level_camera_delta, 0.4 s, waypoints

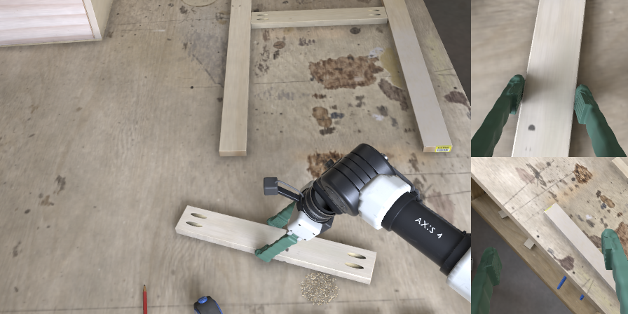R 613 627 957, -62 73 -29, -72 -39 57, 124. L 8 896 632, -51 84 19, 34 -1 94, 62. Camera 920, -5 72 69, 100 7 0

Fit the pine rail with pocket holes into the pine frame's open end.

R500500500 L521456539500497500488
